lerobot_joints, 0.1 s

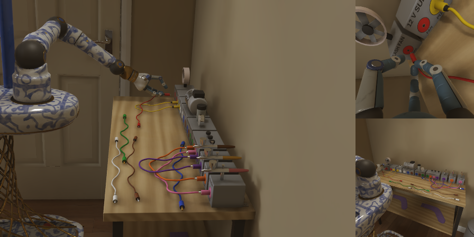R joints -88 76 -56 96 34 -7 -138, 603 403 46, 87 8 -49, -49 -4 -87, 16, tips 0 -32 147, 5 5 148, -8 4 147. Torso joints 531. Base. Camera 421 -1585 660, 13 93 -35, 99 -11 6
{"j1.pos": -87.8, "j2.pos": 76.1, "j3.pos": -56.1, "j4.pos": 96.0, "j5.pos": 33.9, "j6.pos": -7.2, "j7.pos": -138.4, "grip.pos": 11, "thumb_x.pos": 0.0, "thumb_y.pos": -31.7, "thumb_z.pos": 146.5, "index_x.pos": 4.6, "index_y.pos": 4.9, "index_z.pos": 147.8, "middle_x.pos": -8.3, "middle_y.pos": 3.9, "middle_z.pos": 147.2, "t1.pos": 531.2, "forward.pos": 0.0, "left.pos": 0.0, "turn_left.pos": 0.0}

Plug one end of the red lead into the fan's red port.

{"j1.pos": -87.2, "j2.pos": 76.0, "j3.pos": -56.1, "j4.pos": 95.4, "j5.pos": 33.7, "j6.pos": -7.0, "j7.pos": -138.5, "grip.pos": 0, "thumb_x.pos": 0.0, "thumb_y.pos": -31.6, "thumb_z.pos": 146.0, "index_x.pos": -4.3, "index_y.pos": 3.7, "index_z.pos": 143.8, "middle_x.pos": 1.8, "middle_y.pos": 2.5, "middle_z.pos": 142.6, "t1.pos": 531.2, "forward.pos": 0.0, "left.pos": -0.1, "turn_left.pos": 0.0}
